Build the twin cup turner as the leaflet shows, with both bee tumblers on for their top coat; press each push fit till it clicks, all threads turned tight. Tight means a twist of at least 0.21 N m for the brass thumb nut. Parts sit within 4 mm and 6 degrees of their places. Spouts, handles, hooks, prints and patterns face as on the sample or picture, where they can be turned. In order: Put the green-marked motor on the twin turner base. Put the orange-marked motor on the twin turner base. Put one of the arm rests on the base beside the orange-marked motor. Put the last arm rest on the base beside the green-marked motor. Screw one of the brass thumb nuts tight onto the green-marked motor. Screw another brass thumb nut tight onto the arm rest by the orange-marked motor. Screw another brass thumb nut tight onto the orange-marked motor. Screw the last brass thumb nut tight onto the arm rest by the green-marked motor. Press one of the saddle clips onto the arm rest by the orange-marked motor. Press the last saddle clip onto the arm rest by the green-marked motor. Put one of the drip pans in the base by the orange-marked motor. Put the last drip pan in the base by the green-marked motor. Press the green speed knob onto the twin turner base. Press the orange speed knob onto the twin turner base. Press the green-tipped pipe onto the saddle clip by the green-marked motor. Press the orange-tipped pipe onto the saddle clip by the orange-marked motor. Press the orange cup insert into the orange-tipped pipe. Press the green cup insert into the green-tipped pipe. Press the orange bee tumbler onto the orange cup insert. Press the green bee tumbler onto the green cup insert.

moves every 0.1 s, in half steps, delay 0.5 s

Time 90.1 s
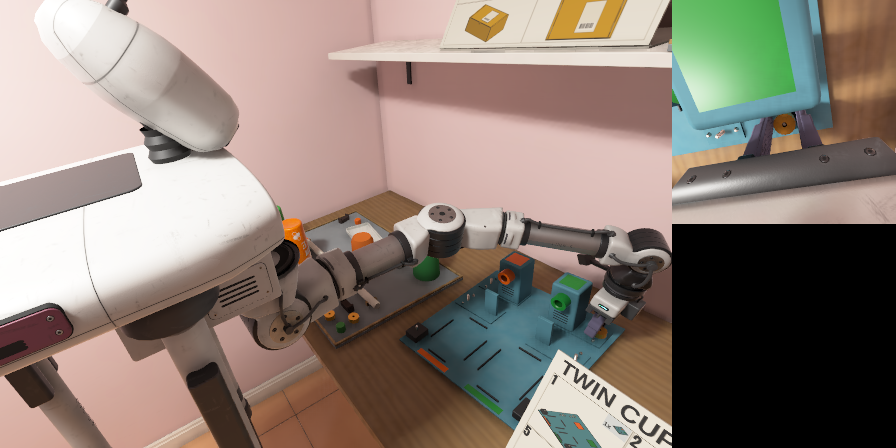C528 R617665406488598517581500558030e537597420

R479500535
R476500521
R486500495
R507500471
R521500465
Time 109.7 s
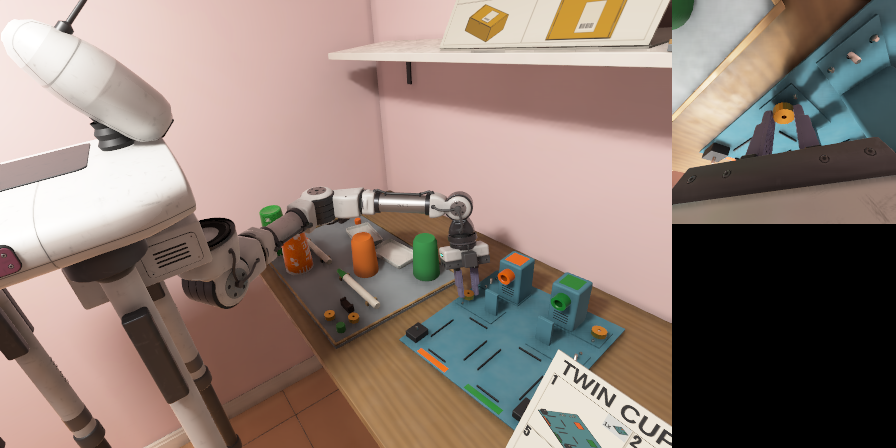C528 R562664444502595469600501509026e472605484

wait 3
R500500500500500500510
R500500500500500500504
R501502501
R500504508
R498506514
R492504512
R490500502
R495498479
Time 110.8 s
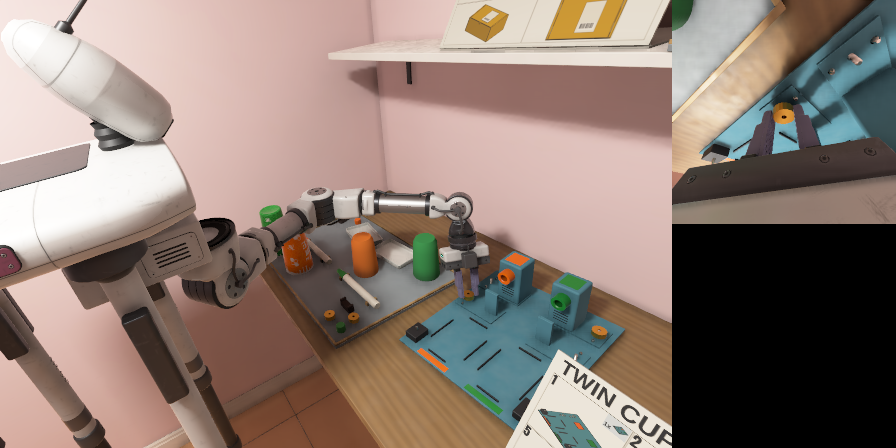C528 R562664444502595469600501509026e472606484

R499498462
R508498467
R514498491
R511500521500500500500e505494497
R502502540e492492506
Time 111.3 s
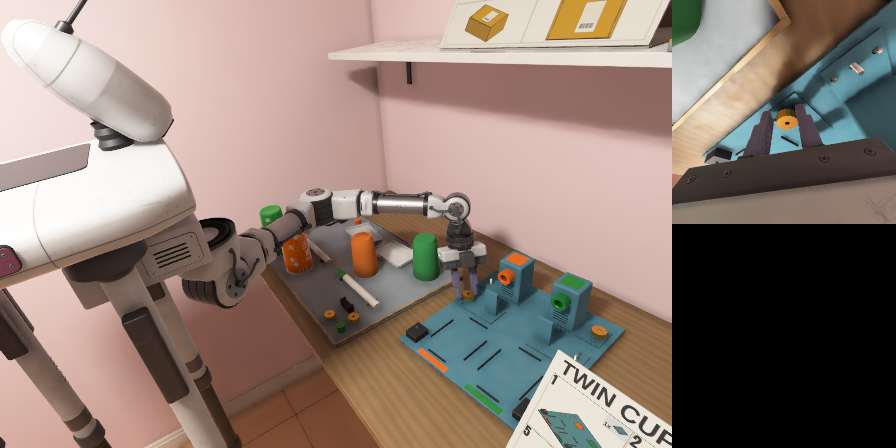C528 R561665446502595469600500509031e471607485

R492500533e481494512
R486500509e482502511
R492500476e495500503
R499500459
R508500467
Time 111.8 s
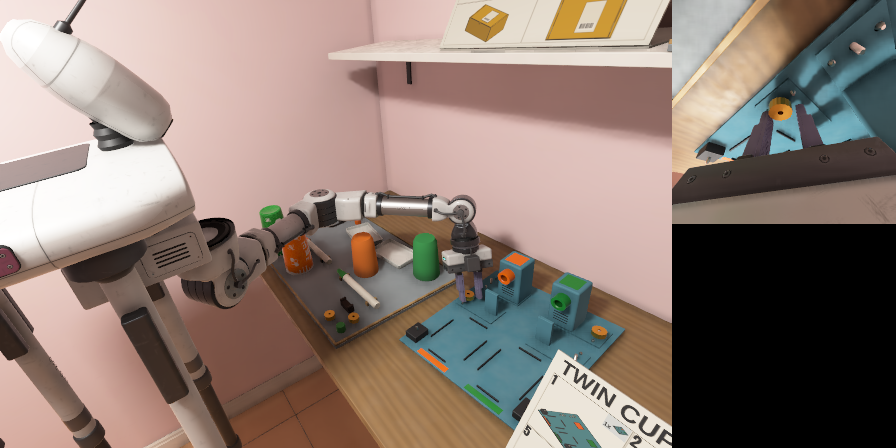C528 R562665442501595469600501509031e473607483

R514500494
R510500525
R501500541
R493500532
R488500508
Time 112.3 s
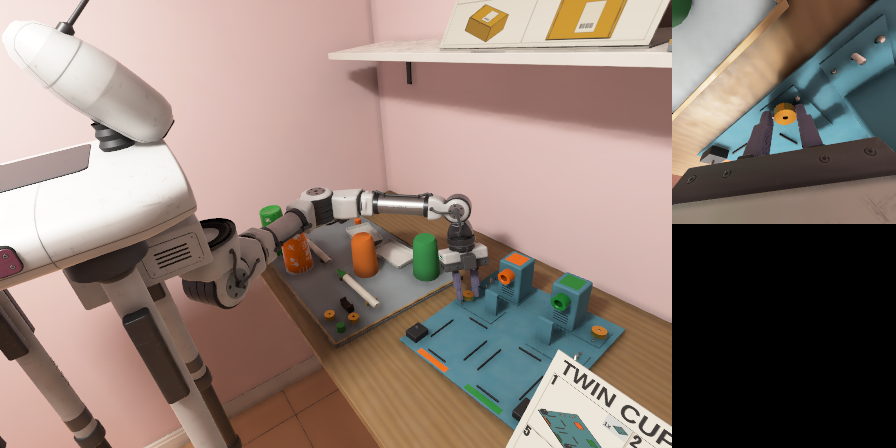C528 R561665443503595470600500510031e472606485

R490500478
R499500462e507494495
R508500467
R514500491
R510500522
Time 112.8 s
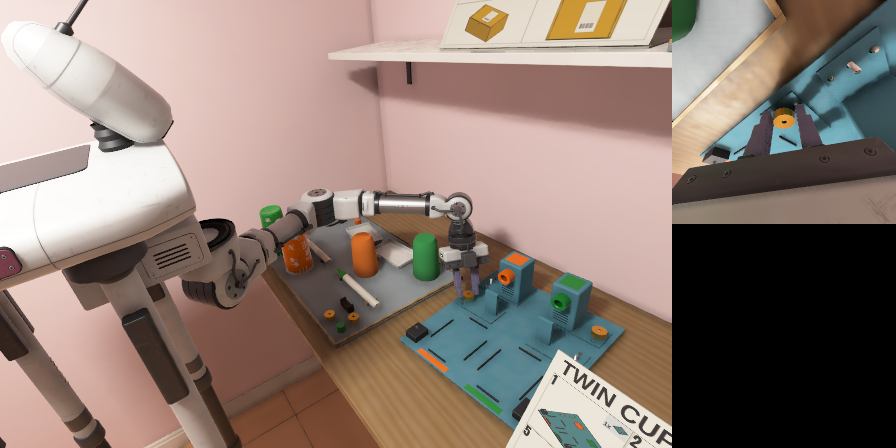C528 R562665446502595469600501509030e472607485

R501500541
R493500534
R486500509
R490500478e495496503
R499498459e507492495
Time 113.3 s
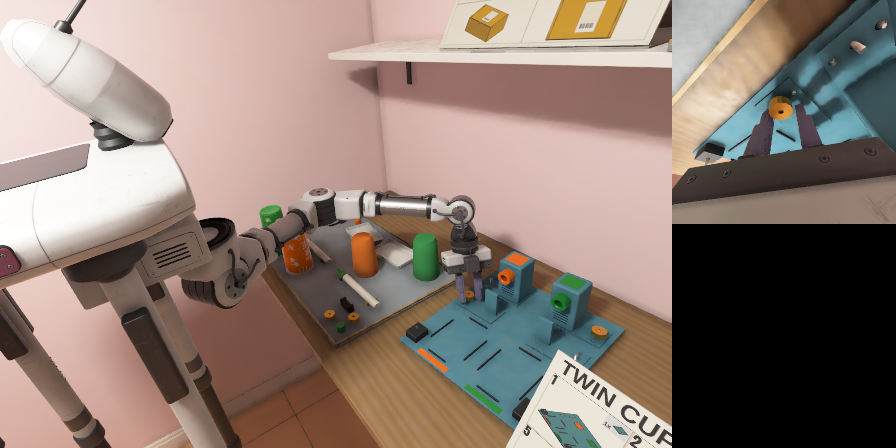C528 R562665441502595469600501509031e473606483

R508498467
R514498494
R511500523
R502500540
R492500533
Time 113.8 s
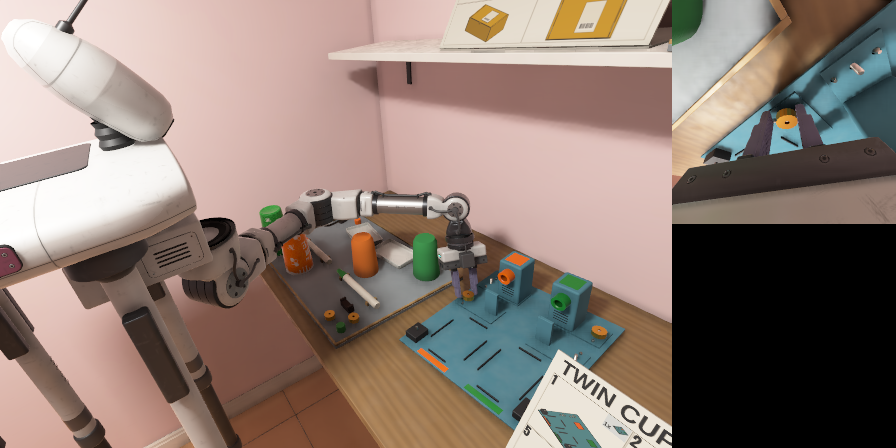C528 R561665445503595469600500510031e471607485

R486500509
R490500478
R499500459e507494495
R509500465
R514500491
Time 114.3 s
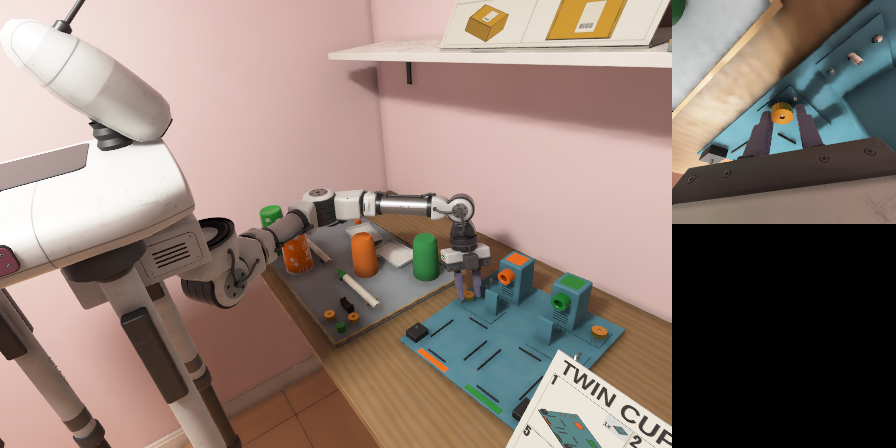C528 R562665445502595469600501509031e473607484

R511500523
R501500541
R492500536
R486500509
R490500478
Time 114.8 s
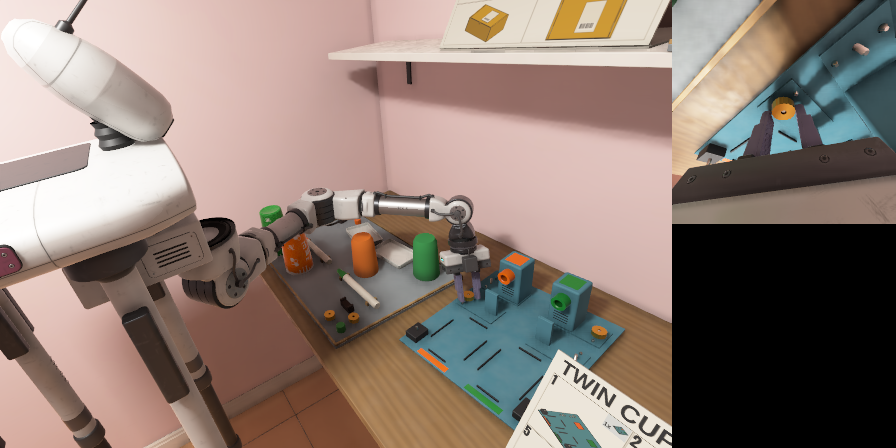C528 R562665441503595470600500509030e473606484

R499500459e511496494
R508500467e518492489
R514500491
R511500523
R501500541
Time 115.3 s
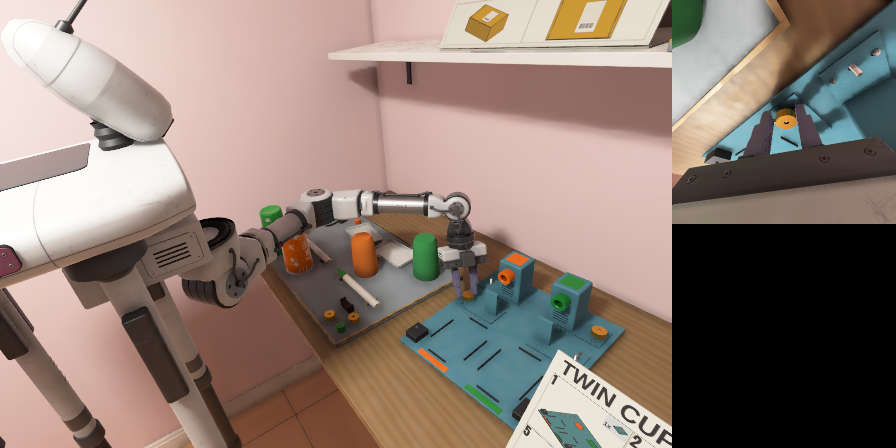C528 R561665447503595469600500509031e471607485

R492500536
R486500509
R492500476
R499500459
R508500467e518494489
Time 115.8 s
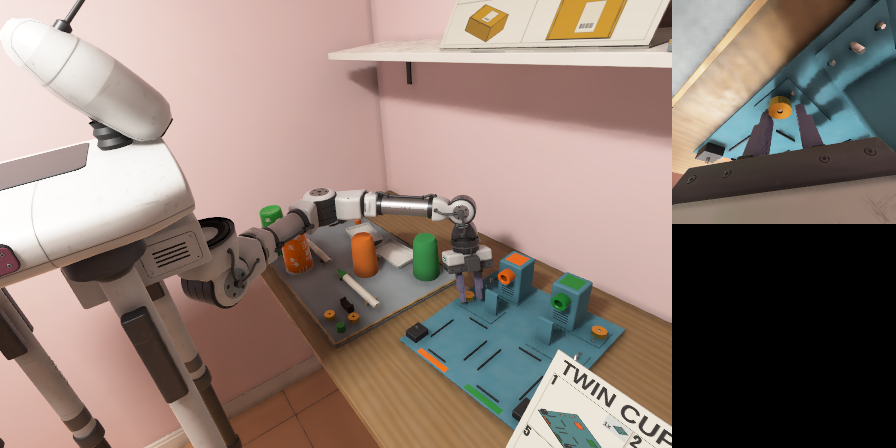C528 R562665442501595469600501509032e473606483

R514500491
R511498523
R501500541
R492500536
R486498509
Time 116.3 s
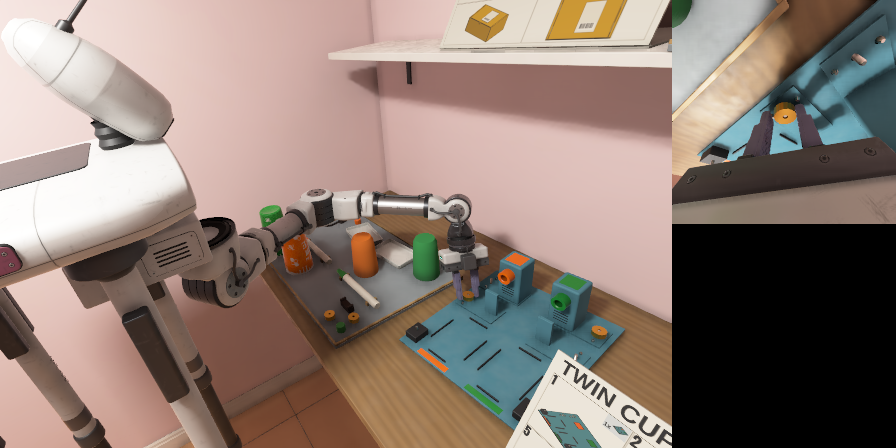C528 R561665443503595470600500510031e472607485

R492498476
R499500459e511494494
R508500467
R514498494
R510500522
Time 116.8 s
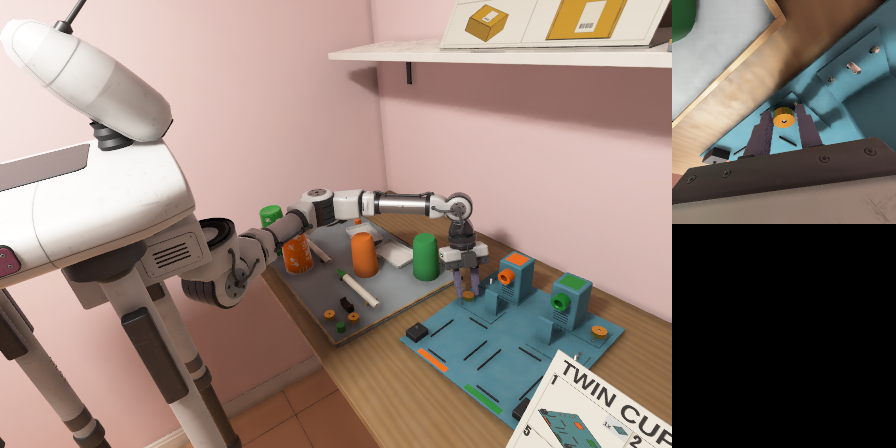C528 R561665447502595469600501509030e472607485

R501500541
R492500533
R487500512
R490500478
R498500460
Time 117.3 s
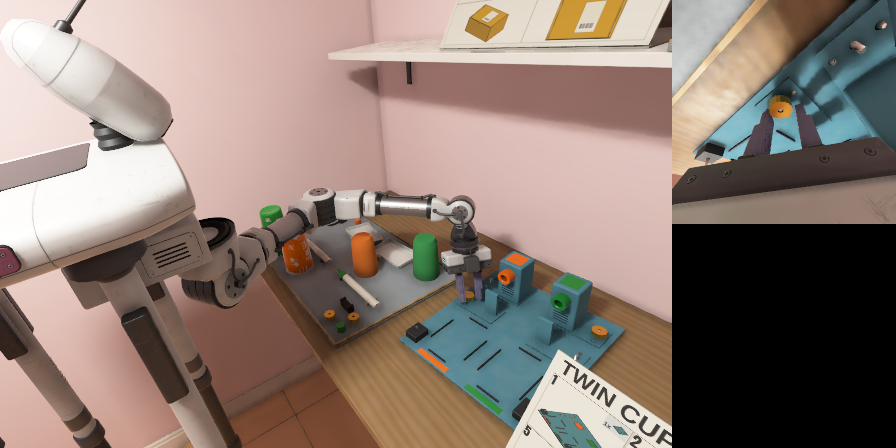C528 R562665441502595469600501509031e473606483

R497500465e507494495
hold
hold
hold
R505500497
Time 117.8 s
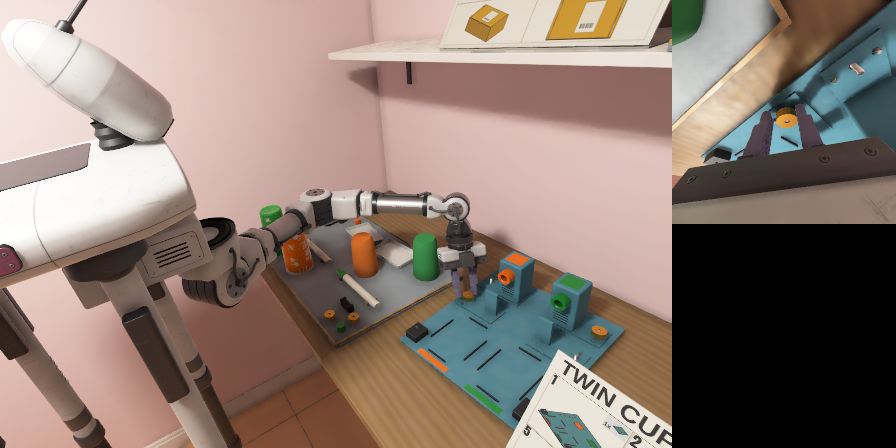C528 R561665446503595470600500510031e471607485

R513500501
R511500521
R502500540
R494500537
R487500515
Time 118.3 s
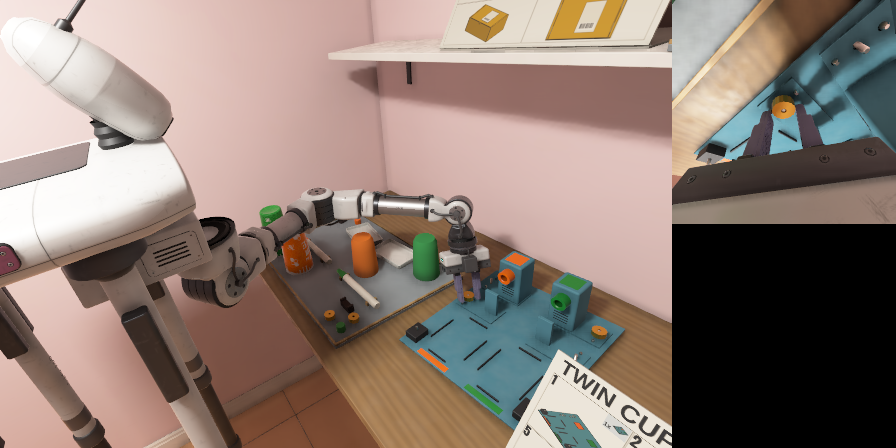C528 R561665441503595470600499509031e472606484

R489500482
R498500460e510492495
R508500464
R513500485
R510500519
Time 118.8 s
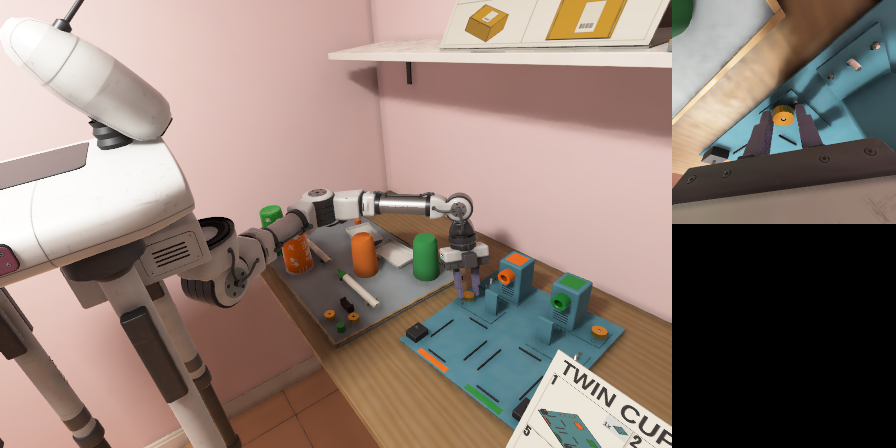C528 R562665446502595469600501509030e472607484

R502502540
R495500536
R487500515
R489500482
R498500460
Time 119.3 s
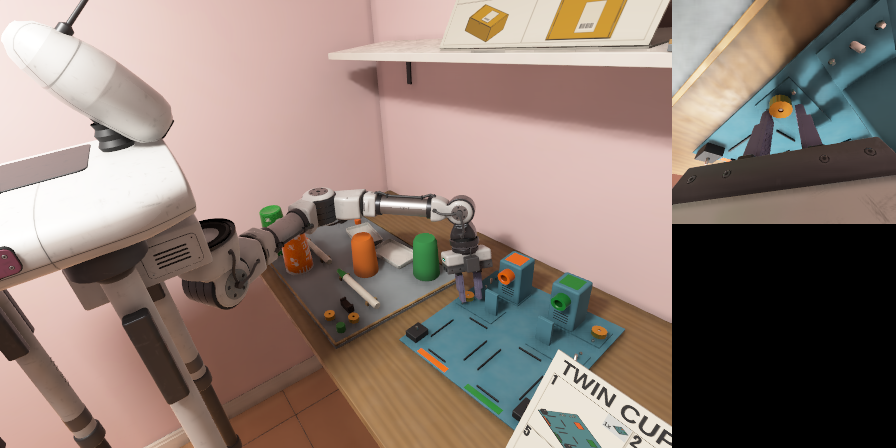C528 R562665441502595469600501509031e473606483

R506500463e518492489
R514500481e523494486
R512500508
R504500520
R500500521501492499500
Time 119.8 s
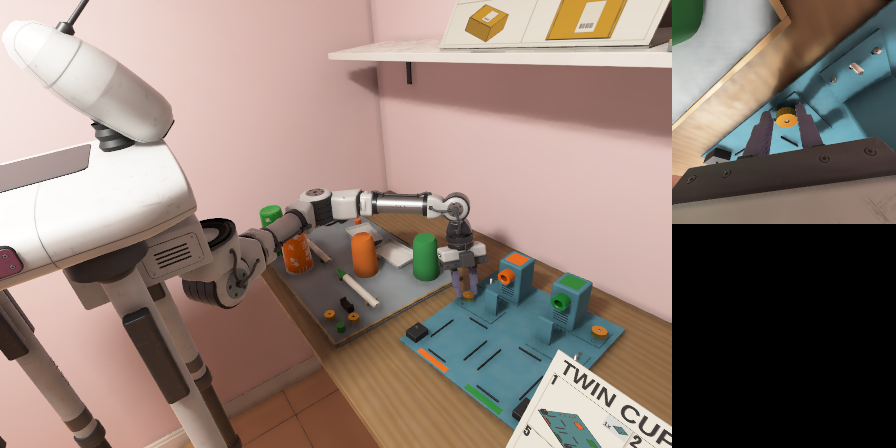C528 R561665446503595470599500510031e471607485

R497500519501486499469
R496500507501490499500
R497500500500496500500
hold
hold
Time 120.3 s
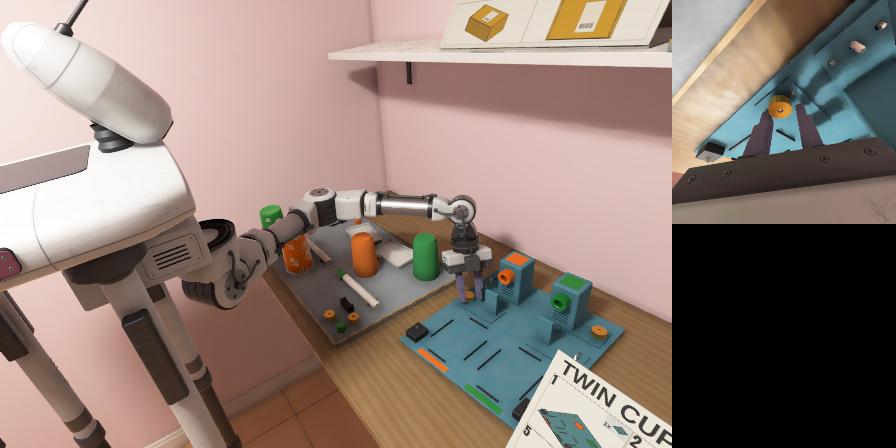C528 R562665441502595469600501509031e473606483

R501500499500508500500
R501500499500516500500
R501500499500520500500
R501500499500520500500
R500500500499518499500
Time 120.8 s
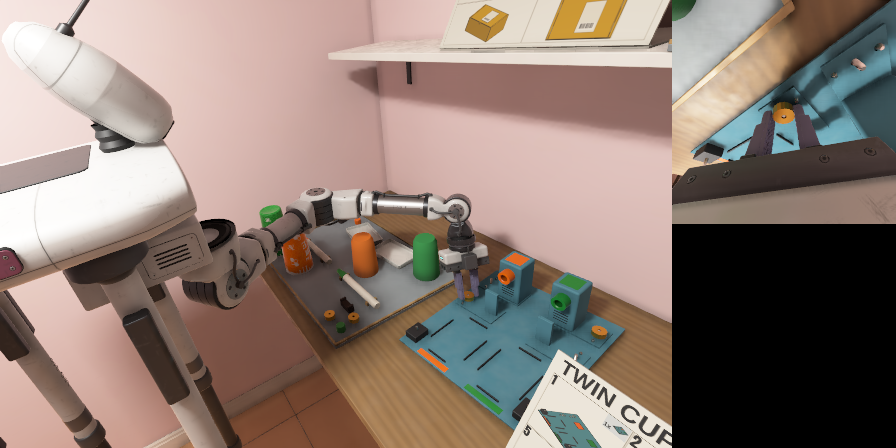C528 R562665444504595470599501516027e471606485

R500500500499514499500
R501500501500508500500
hold
hold
R501500501500508500500e505490497
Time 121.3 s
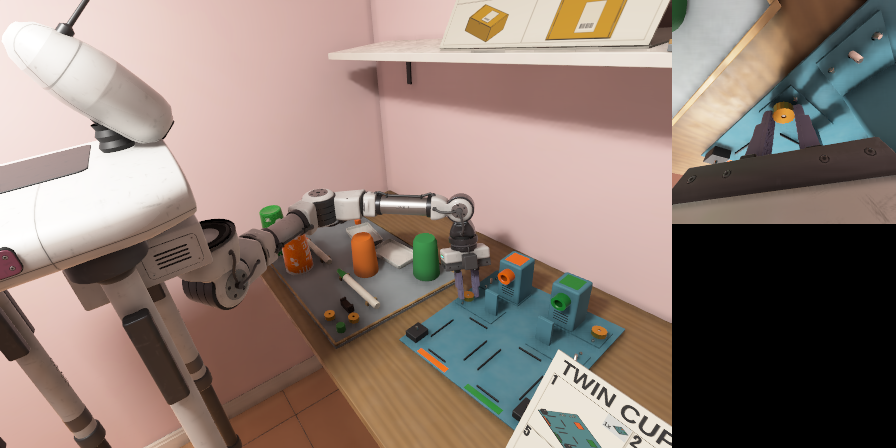C528 R562665444500595469600501504027e473607484

R501500501500514500500e508494494
hold
R503500500501504499500
hold
hold
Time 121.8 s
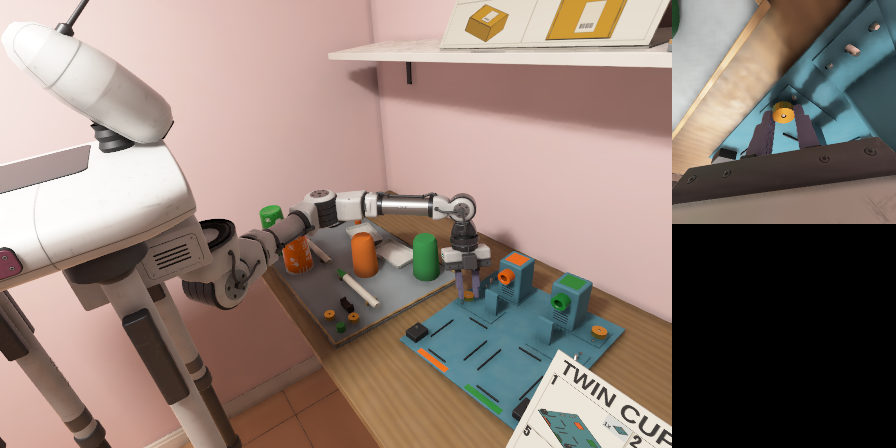C528 R562665444499595469600501498027e474607483

R501500501500508500500
R501500501500514500500
hold
hold
hold
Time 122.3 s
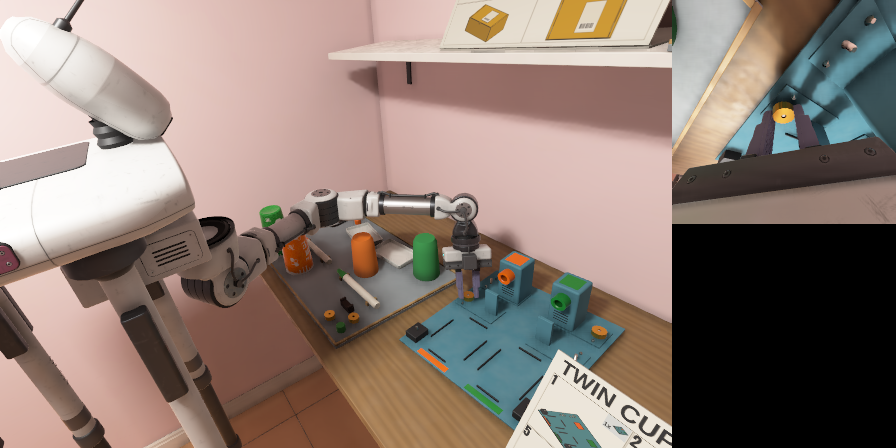C528 R561665444497595469600501492026e475607482

R500500500500500500500
hold
hold
hold
hold
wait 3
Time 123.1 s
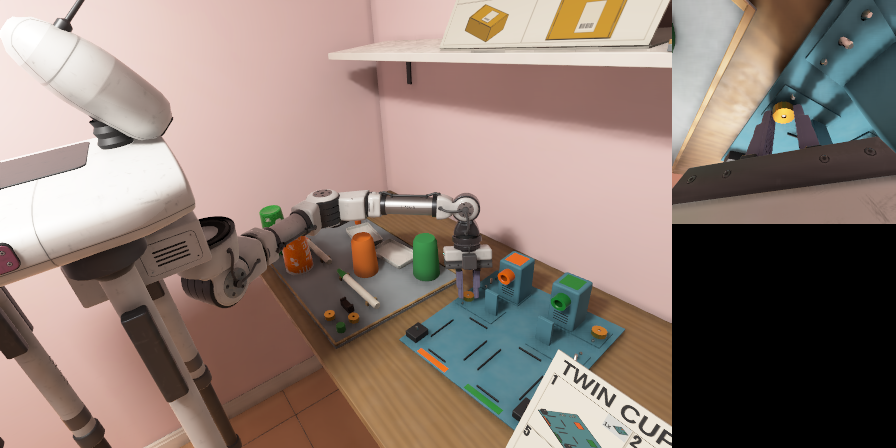C528 R561665444495595469599501487026e476607482

R500500500500500500516
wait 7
R497474500501502499500
R492448500
R476434500
R455434500
R426448501499504501500e438470536
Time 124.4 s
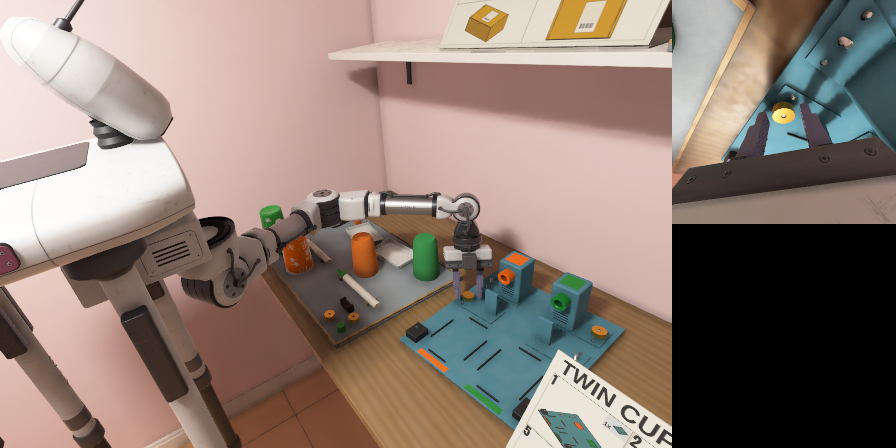C528 R561665444495595469599501487042e476607482

R402466501499508501500e422478543
R382484500500512500500e403492545
R371496500500516500500e396500541
R365506501499518501500e390508536
R365506501499518501500e392508527
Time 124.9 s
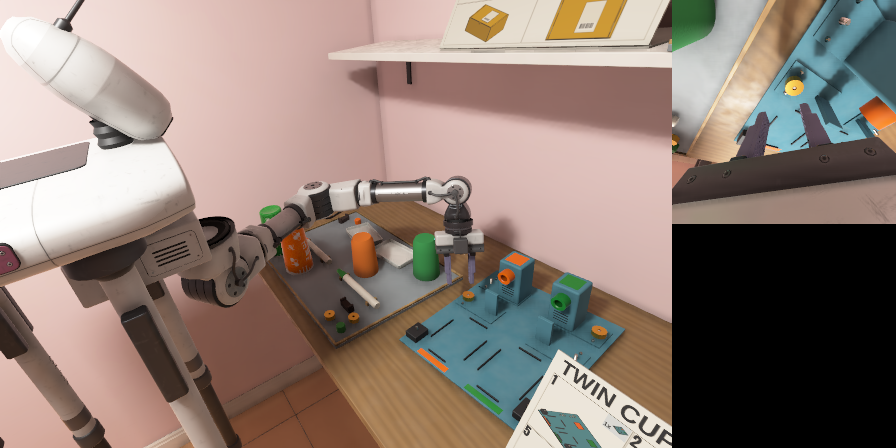C528 R554651444496595470599500485042e471602485

R363510501499518501500e385512521
R363512501499518501500e385514512
R365514501499518501500e383514505
R368514500499518501500e382512497
R380516500499516501500
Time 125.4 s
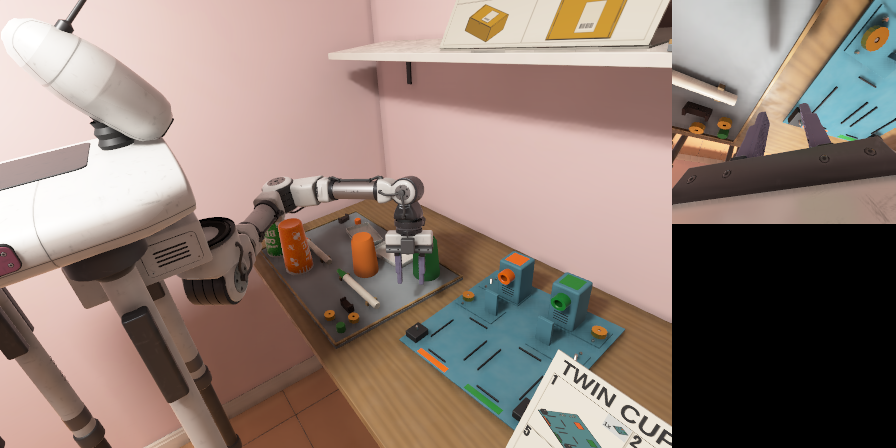C528 R522649444492595471596499473042e446599496

R397514499499512501500
R423516499499508501500
R449516500
R476512500
R493504499
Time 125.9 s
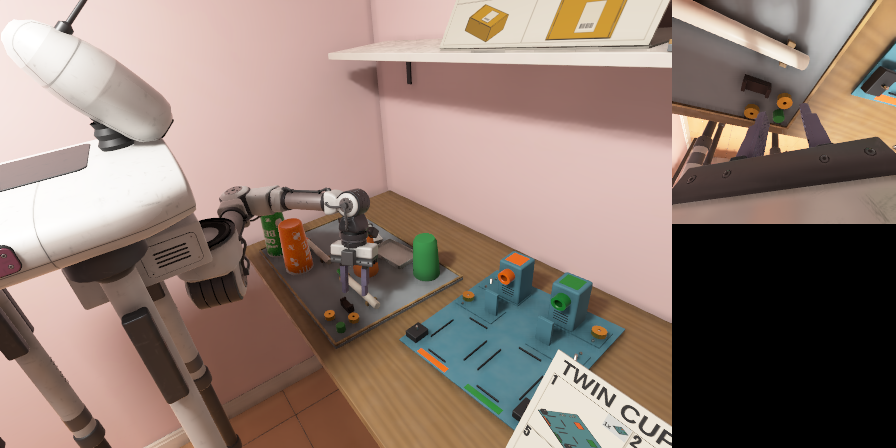C528 R486652445488595473591499458042e414602499

hold
hold
R499518499
R498536496
R498542496499498501500
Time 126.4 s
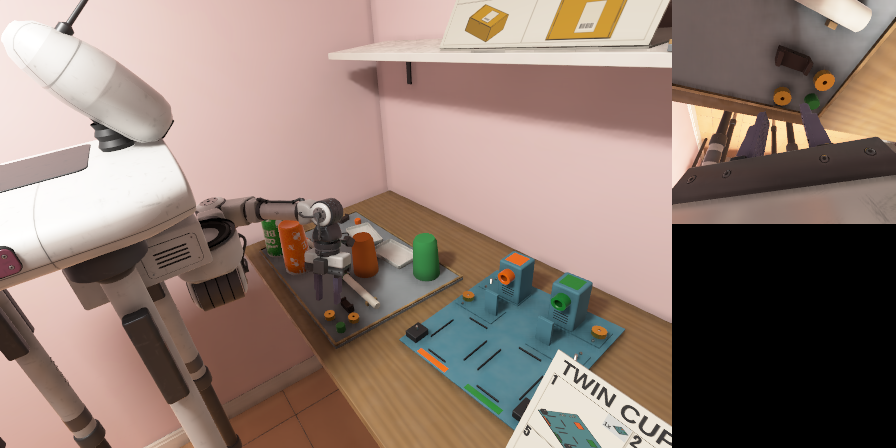C528 R471655445486595473589499454042e395607495

R498538496
R497532497
R497522497
R500512500
hold
hold
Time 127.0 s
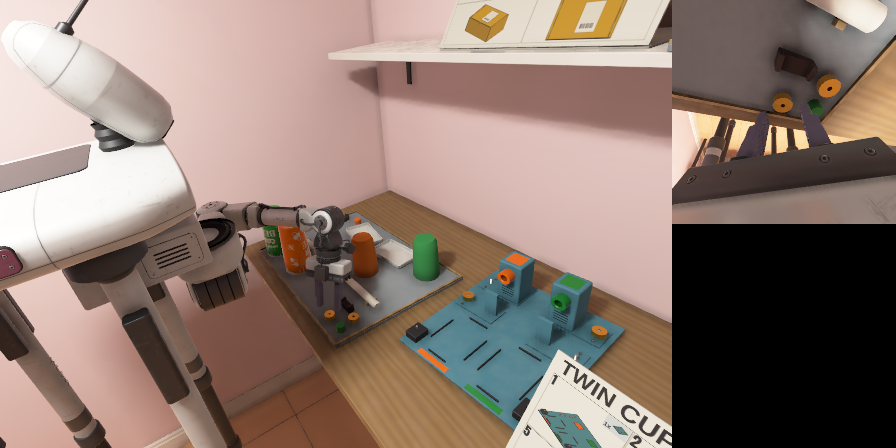C528 R471661444486595472589500454042e395610494

R500500500501500501460
R500500500501500501460
R500500500500500500460
hold
R500500500500500500468
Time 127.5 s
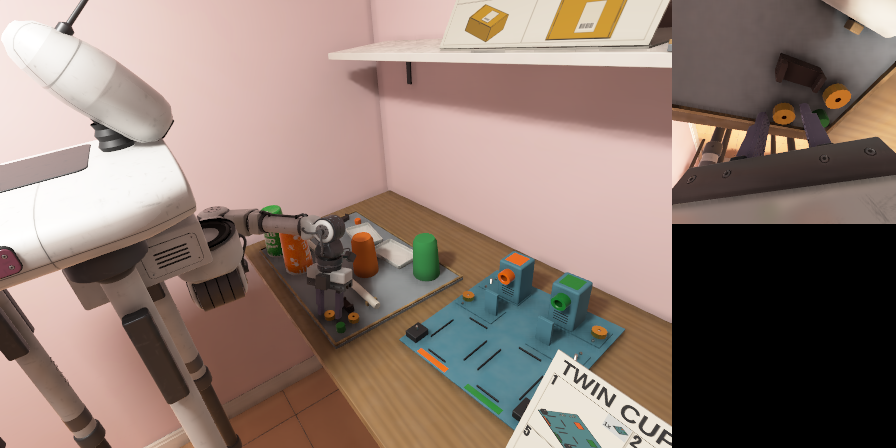C528 R471667444486595472589500455042e395613494

hold
hold
hold
hold
hold
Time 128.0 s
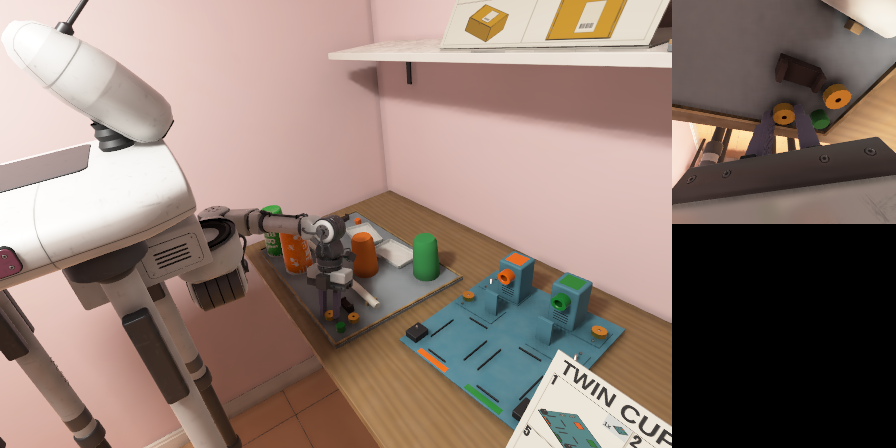C528 R471667444485595472589501455027e395613494

R503476500e502480504
R510450501
R524434503
R544434507500498500500
R571444510501488499500e569464516
R597458514503478500500e582462517
R614474516504468498500e591472512
R623486518504462498500e594478506
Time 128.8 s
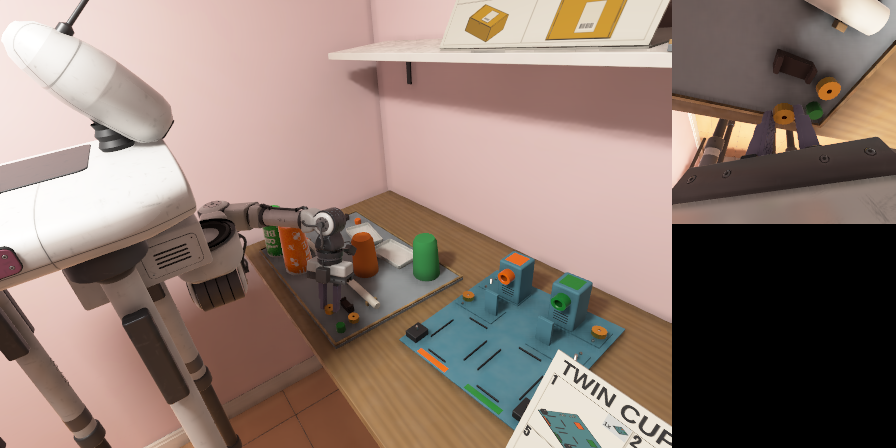C528 R472660444485595473589501455027e396609495

R626494518504460498500e589484502
R626496518504458498500e589486496
R627498517503458497500e589488491
R629498518503458497500e587490487
R627500520501458496500e585496482
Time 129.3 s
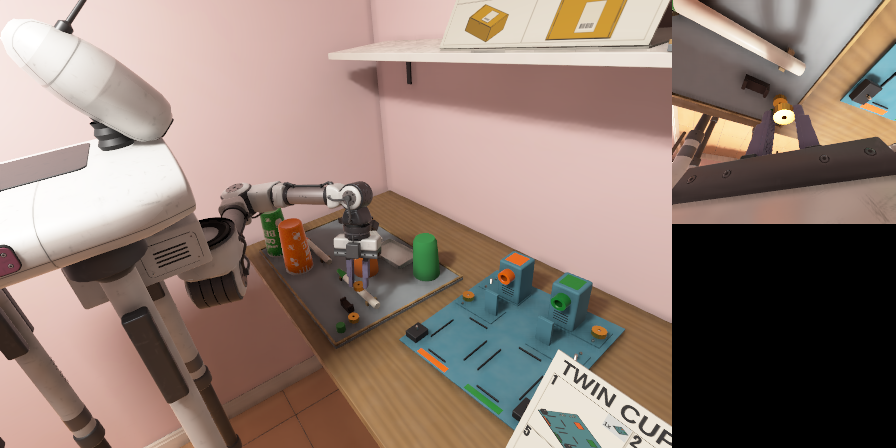C528 R496648447491596473596501472027e415600499

R626504518500458497500e588496477
R626508518500458497500e586500472
R627512517498458496500e589504467
R626518515497458497500e581508463
R621526517497460497500e584512457
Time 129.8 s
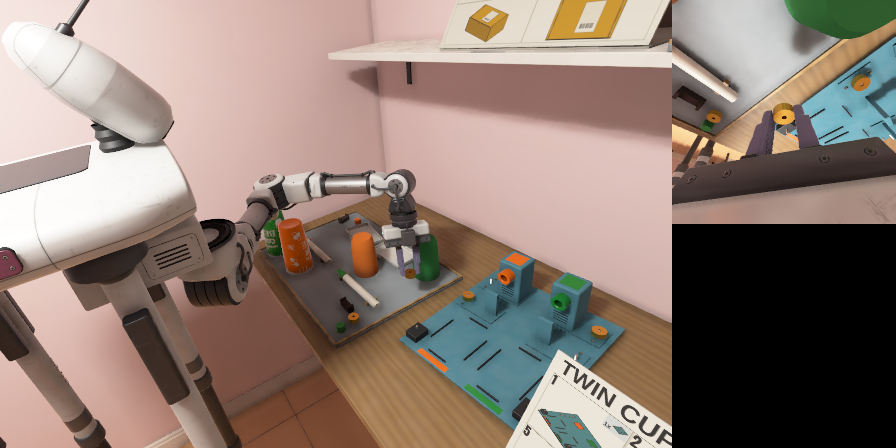C528 R530646452502596473600501509027e440597497

R609534516497468497500e577520456
R590540513499478499500e563524457
R560542511500488497500e544522469
R533540508501494499500
R513524506
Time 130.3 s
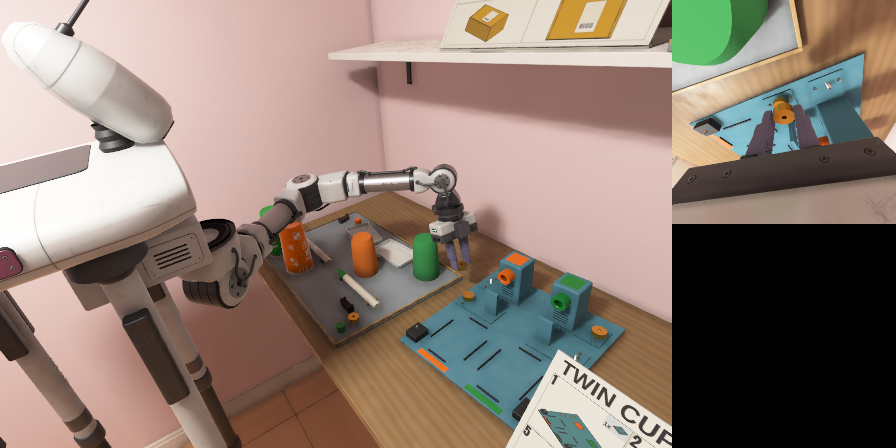C528 R563649455513596474589500546027e464597489

hold
hold
hold
R500504500
R500508500
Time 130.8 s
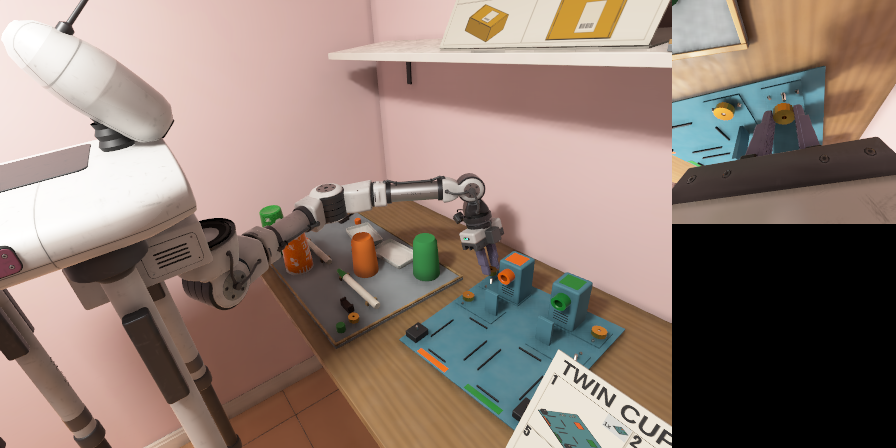C528 R581658458518595474581500558027e479602479

R500510500
R500510500
R500508500
R500506500
R500506500
R500508500
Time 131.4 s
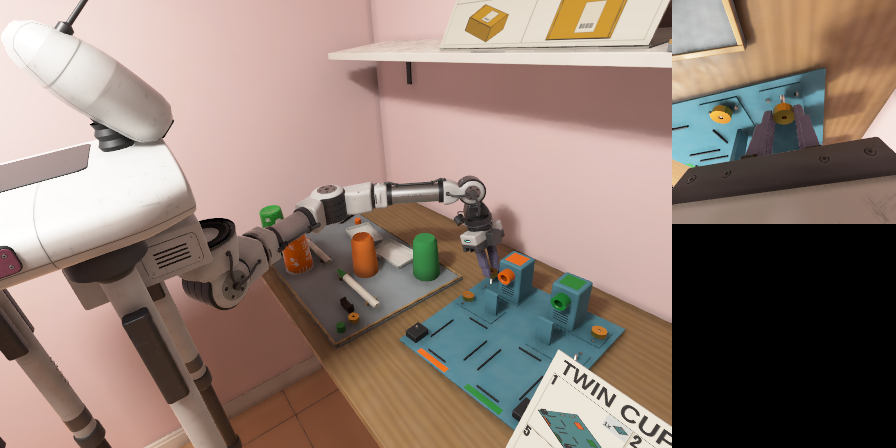C528 R581659458518595475581500558027e480603479

R500512500
R500512500
R500510500499500499500
R500508500
R500506500
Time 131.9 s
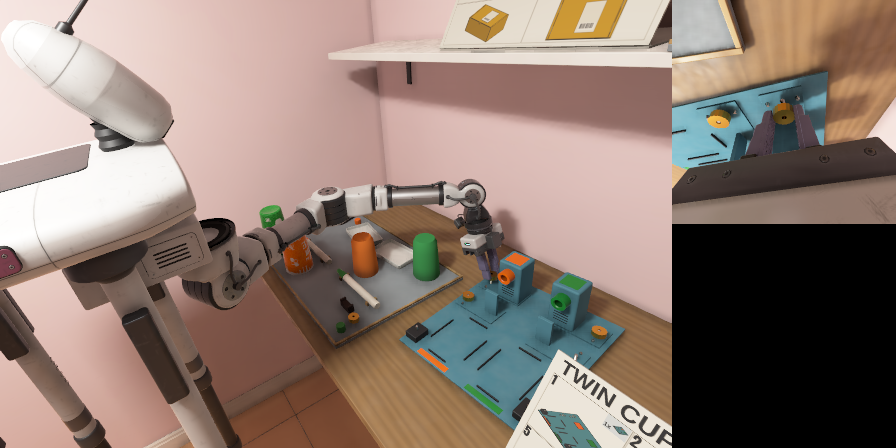C528 R581662458518595475581500558027e480604479

hold
hold
R499504499500500500510
R499504499500500500504
R499504501
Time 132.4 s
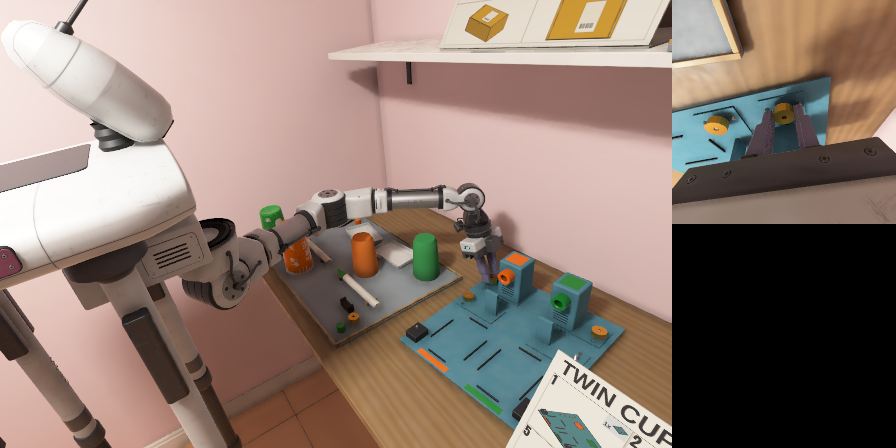C528 R581664458518595474581500558027e479606479

R495504509
R491502513
R488500508
R494500495
R510500474e514490491
R521500465e529494480
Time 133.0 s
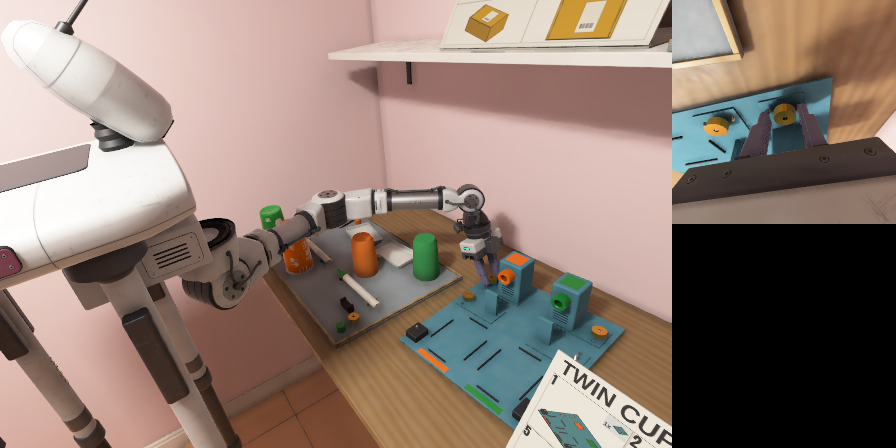C528 R581665458518595474581500558036e479607479

R523500477499502501500e531500477
R513500504
R493500529
R479500535
R477500520
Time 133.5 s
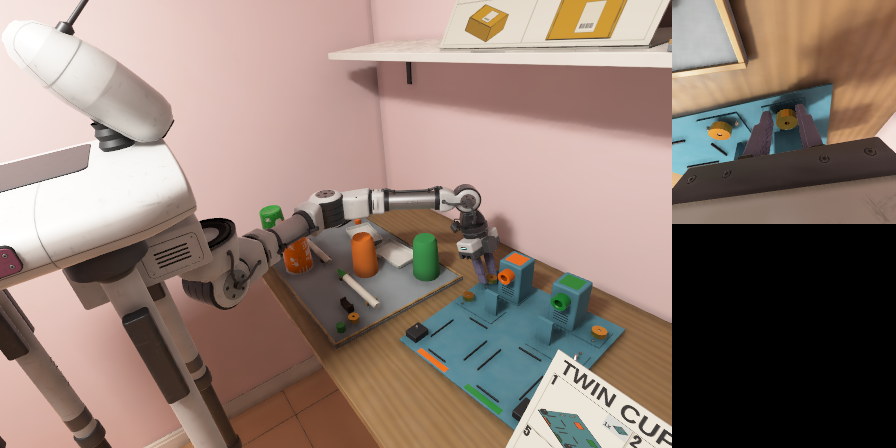C528 R580665459519595475581499559031e478606480

R486500495
R507498471
R522498466
R524500479
R513500504
